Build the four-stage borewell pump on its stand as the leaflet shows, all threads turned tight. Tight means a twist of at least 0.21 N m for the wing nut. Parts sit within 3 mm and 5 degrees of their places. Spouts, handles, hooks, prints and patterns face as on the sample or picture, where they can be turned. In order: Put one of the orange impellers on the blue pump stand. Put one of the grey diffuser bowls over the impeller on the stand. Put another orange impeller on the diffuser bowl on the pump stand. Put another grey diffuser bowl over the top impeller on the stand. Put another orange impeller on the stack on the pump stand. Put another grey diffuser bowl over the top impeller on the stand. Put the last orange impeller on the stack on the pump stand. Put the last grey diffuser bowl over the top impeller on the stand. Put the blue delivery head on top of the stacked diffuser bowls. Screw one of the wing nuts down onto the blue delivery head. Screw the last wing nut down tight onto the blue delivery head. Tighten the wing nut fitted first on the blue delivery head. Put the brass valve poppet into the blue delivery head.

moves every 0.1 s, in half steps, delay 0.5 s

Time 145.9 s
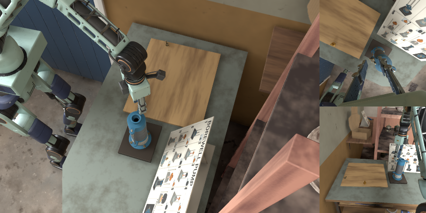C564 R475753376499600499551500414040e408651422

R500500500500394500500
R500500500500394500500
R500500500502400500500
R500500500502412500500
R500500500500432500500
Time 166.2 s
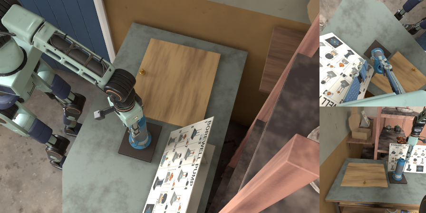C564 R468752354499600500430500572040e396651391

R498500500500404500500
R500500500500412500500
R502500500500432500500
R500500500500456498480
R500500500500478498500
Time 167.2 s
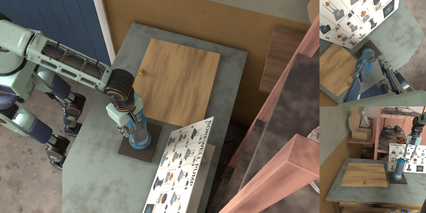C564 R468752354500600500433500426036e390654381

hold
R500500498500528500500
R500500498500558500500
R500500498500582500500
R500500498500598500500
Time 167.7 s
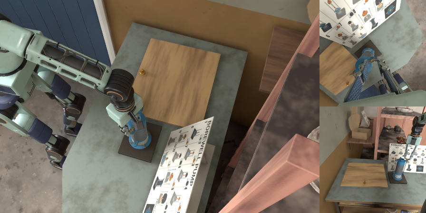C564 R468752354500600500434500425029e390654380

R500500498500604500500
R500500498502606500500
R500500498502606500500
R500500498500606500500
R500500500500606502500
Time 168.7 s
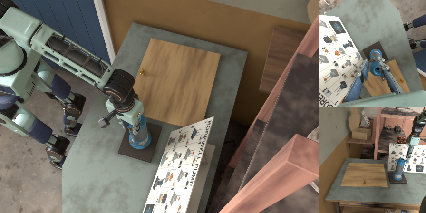C564 R468752354500600500420500560029e394651389

R500500500502608500500
R500500500502606500500
R500500500502606500500
R500500500500606500500
R500498500500604500500
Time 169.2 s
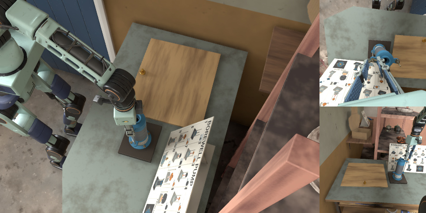C564 R468752354500600500496500600029e398651395

R500498500500606500500
R500498500500606500500
R500498500500606498500
R500498500500608500500
R500498500500606500500
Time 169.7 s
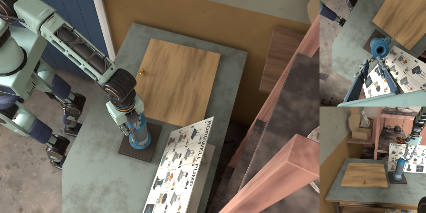C564 R468752354499600500588501547029e402651401

R500498500500606500500
R500498500500606500500
R500498500500606500500
R500498500500608500500
R500498500500608500500
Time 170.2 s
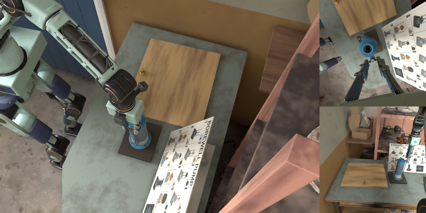C564 R468752354499600500587501450029e405652407

R500498500500604500500
R500498500500594500500
R500498500500580500500
R500498500500560500500
R500498500500538500510
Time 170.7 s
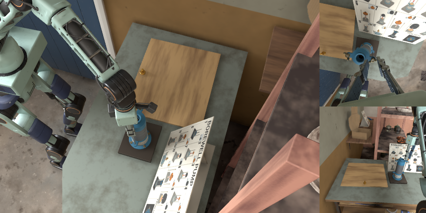C564 R468752354499600500504500400029e409654412

R500498500500520500500
hold
R500502500
hold
hold
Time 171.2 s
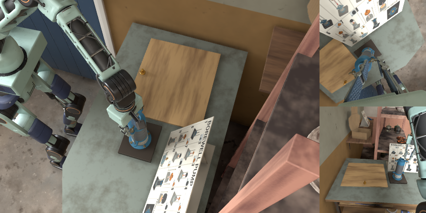C564 R468752354500600500439500421029e413657417

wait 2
R500500500500468500500
R500500500500434500500
R498500500500412500500
R500500500500402500500
R500500500500398500500
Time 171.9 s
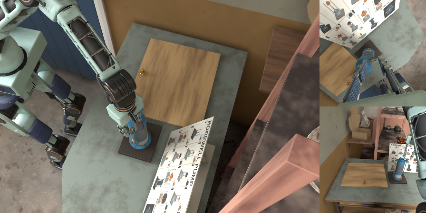C564 R469752354500600500432500427040e413657418

R500498500500396500500
R500498500500394500500
R500500500500394500500
R500500500500394500500
R500500500500396500500
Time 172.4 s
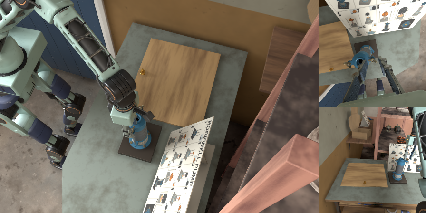C564 R468752354499600500487500401040e411655414

R500500500500396500500
R500500500500396500500
R500500500500396500500
R500500500500396500500
R500500500500396500500
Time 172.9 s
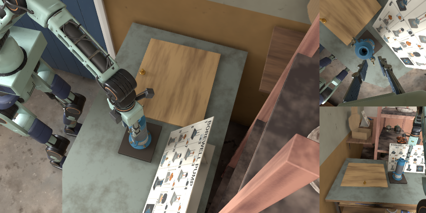C564 R468752354499600500576501435040e406653408

R500500500502394500500
R500500500502394500500
R500500498500396500500
R500500500500396500500
R498500500500396500500
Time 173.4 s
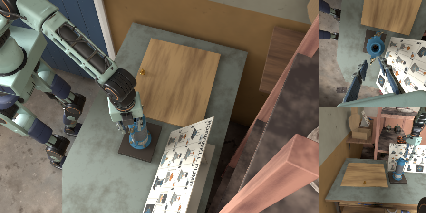C564 R468752354499600499596501527040e402651403

R500500500500396500500
R500500500500394500500
R500500500500394500500
R500500500500398500500
R500500500500396500500
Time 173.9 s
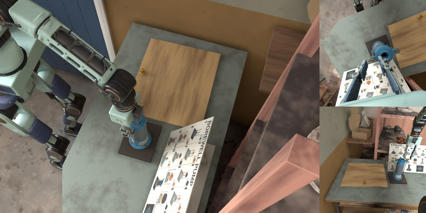C564 R469752354499600500529500596040e399651397

R500502500500396500500
R500502500500396500500
R498500500500396500500
R500498500500394500500
R500500500500396500500
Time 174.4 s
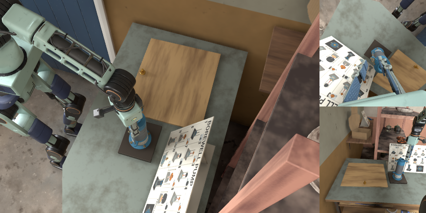C564 R468752354499600500436500577040e396651391

R500500500500402500500
R500500500500412500500
R500500500500432500500
R500500500500454500480e490508483
R500500500500478500500
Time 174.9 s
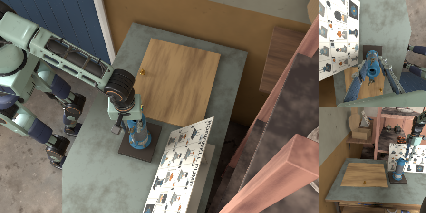C564 R468752354499600500401499489040e393652385

hold
hold
hold
R498500500500500500500
hold
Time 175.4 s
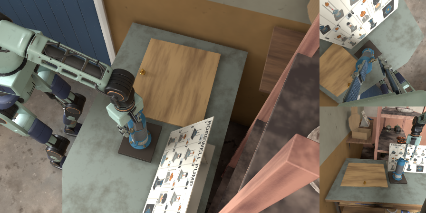C564 R469752354499600499433499425039e390654380

hold
R498500500500528500500
R498500500500558500500
R500500500500582500500
R500500500500598500500
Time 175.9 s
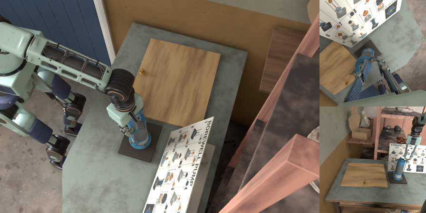C564 R469752354499600499435499424029e390654380

R500500500500606500500
R500500500500606500500
R500500500500606500500
R500500500500608500500
R500500500500608500500
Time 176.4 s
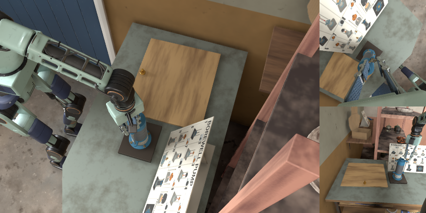C564 R469752354499600499412499453029e391653382

R500500500500606500500
R500500500500606500500
R500500500500606500500
R500500500500606500500
R500500500500608500500
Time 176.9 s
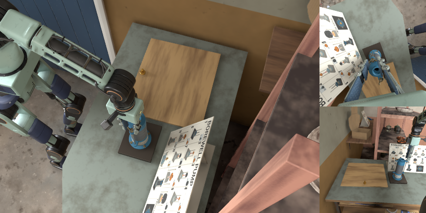C564 R468752354499600500413499549029e394652388

R500500500500606500500
R500500500500606500500
R500500500500606500500
R500500500500608500500
R500500500500608500500
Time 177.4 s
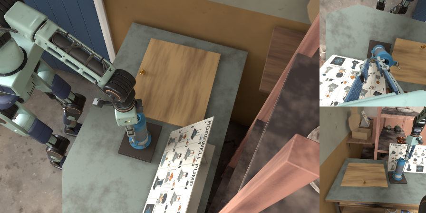C564 R468752354499600500495500600029e397651394

R500500500500606500500
R500500500500606500500
R500500500500606500500
R500500500500606500500
R500500500500606500500
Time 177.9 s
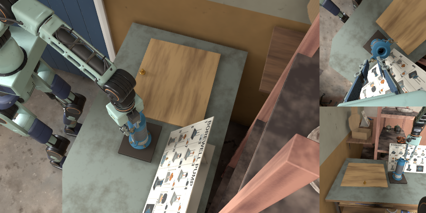C564 R468752354499600500582501557029e401651400

R500500500500606500500
R500500500500608500500
R500500500500608500500
R500500500500604500500
R500500500500606500500
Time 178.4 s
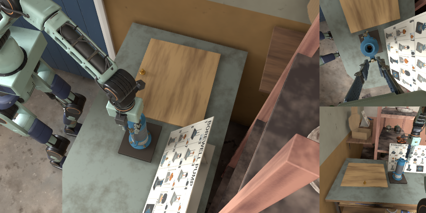C564 R468752354499600500595501470029e405652406

R500500500500606500500
R500500500500594500500
R500500500500580500500
R500500500500558500500
R500498500500540500511
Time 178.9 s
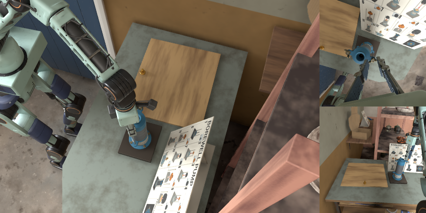C564 R468752354500600500517500401029e409654412

R500498500500520500500
R500500500500506500500
hold
hold
hold
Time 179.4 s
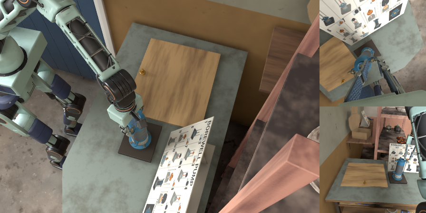C564 R468752354500600500440499420029e412657417

R500500500500468500500
R500500500500434500500
R498500500500412500500
R498500500500400500500
R500500500500396500500
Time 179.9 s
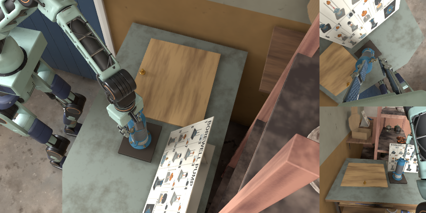C564 R469752354500600500433499426040e413657417

R500498500500396500500
R500500500500396500500
R500500500500396500500
R500500500500396500500
R500500500500396500500
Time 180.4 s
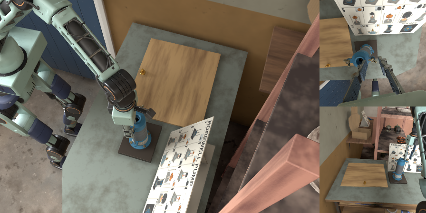C564 R468752354499600500498500400040e410655413

R500500500500394500500
R500498500500394500500
R500498500500396500500
R500500500500394500500
R500502500500396500500
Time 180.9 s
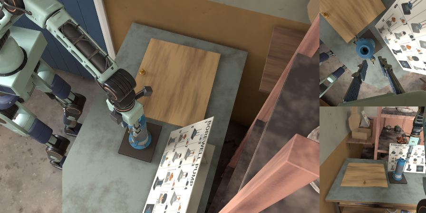C564 R468752354499600500582500443040e406652408

R500500500500396500500
R500500500500394500500
R500500500500396500500
R500500500500394500500
R500500500500396500500
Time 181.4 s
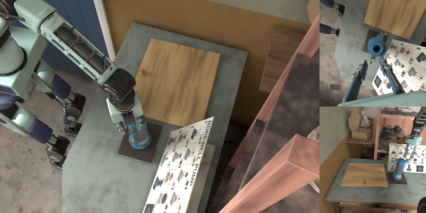C564 R468752354500600500592501538040e402651402

R500500500500396500500
R500500500500394500500
R500500498500396500500
R500500498500394500500
R500500500500396500500
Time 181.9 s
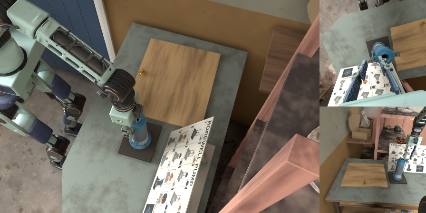C564 R468752354500600500519500598040e398651396

R500500502500396500500
R500500502500396500500
R500500500500396500500
R500500498498394500500
R500502500500396500500
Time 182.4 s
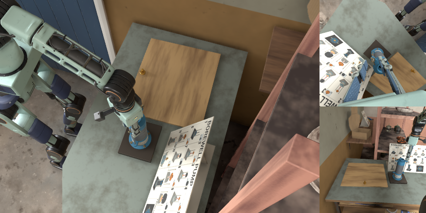C564 R468752354499600500435500576040e395651390

R500502502500402500500
R500500500500414500500
R498498500500434500500
R500500498500454500480
R500502500500476500500
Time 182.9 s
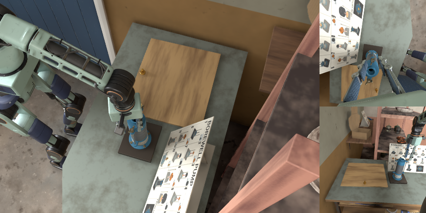C564 R468752354499600500401499487040e392653385

hold
hold
hold
hold
hold
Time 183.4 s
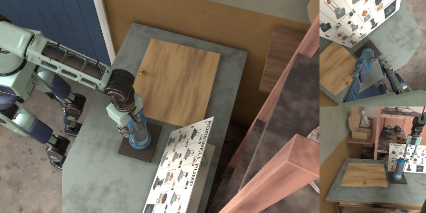C564 R469752354499600500436499423038e390654380

hold
R498498500500528500500
R498500500500558500500
R498500500500582500500
R498500500500598500500
R500500500500606500500
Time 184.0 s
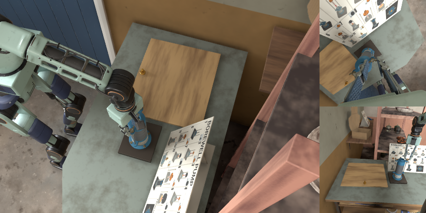C564 R469753354499600500436499423029e390654380

R500500500500606500500
R500500500500608500500
R500498500500608500500
R500498500500606500500
R500498500500606500500
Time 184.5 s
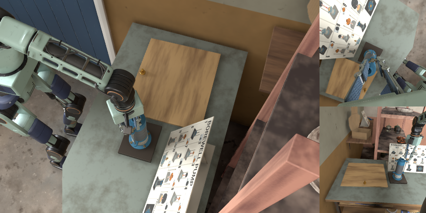C564 R469753354499600500405499470029e392653384

R500498500500606500500
R500498500500608500500
R500498500500606500500
R500498500500608500500
R500498500500606500500
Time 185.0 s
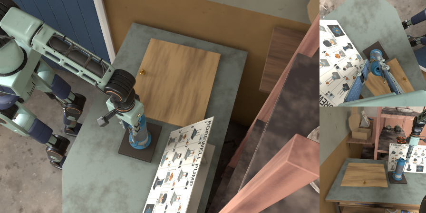C564 R468753354499600500424499565029e395651390

R500498500500608500500
R500498500500608500500
R500498500500606500500
R500498500500606500500
R500498500500606500500
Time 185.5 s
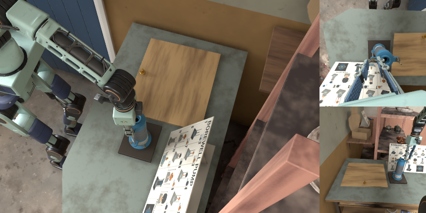C564 R468753354499600500515500599029e398651396

R500498500500606500500
R500498500500606500500
R500498500500608500500
R500498500500608500500
R500498500500608500500
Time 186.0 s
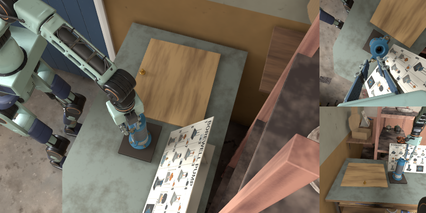C564 R468753354499600500592501540029e402651402

R500498500500606500500
R500498500500606500500
R500498500500608500500
R500498500500608500500
R500498500500604500500
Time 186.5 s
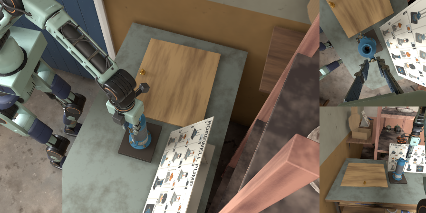C564 R468752354499600500582500443029e406652408

R500498500500594500500
R500498500500580500500
R500498500500560500500
R500498500500540500511
R500498500500520500500
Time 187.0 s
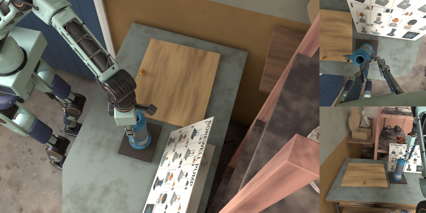C564 R468752354500600500495500400029e410655413

hold
hold
hold
hold
hold
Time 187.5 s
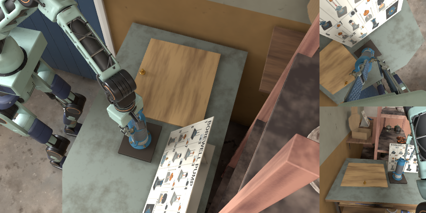C564 R468752354499600500436499423029e413657417

hold
R498494501500468500500
R498488501500432500500
R500488500500410500500
R502494500500398500473
R500498500500392500500
R498498500500392500500
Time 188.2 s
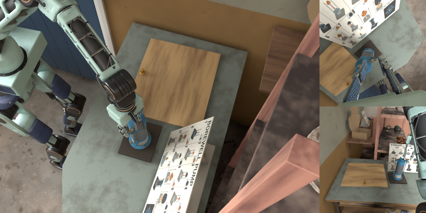C564 R468752354499600500435499424040e413657417

R500498500500392500500
R502500500500392500500
R500500500500392500500
R500500500500392500500
R500500498500392500500
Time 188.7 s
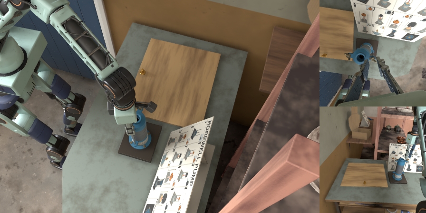C564 R468750354499600500510500400028e408654413

R500500498500392500500
R500500500500392500500
R500500502500392500500
R500500500500392502500
R500500500500392502500
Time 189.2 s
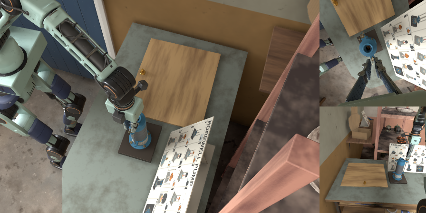C564 R468750354500600500594500466013e404651407

R500500500502392500500
R498500500502390500500
R498500500500392500500
R500500500500392500500
R500498500500392500500
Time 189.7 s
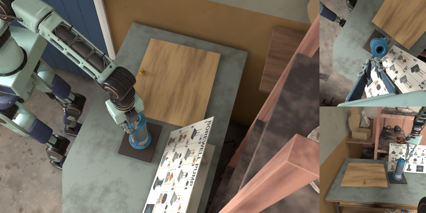C564 R468750354499600499584501554013e401650401

R500500500500394500500
R500500500500408500500
R500502500500424500500
R500506500500448500500
R500510500500468500500
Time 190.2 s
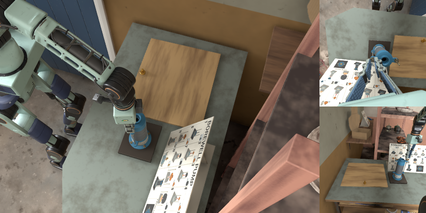C564 R468750354499600500487500599013e397650395

R500514500500484500500
R500514500
R500510500
R500504500500500500486
hold
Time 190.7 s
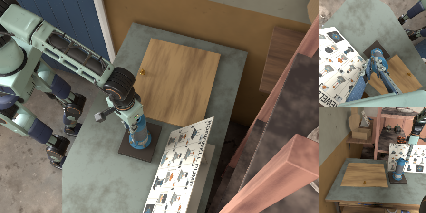C564 R468751354499600500425500567013e395651391

hold
hold
hold
hold
hold
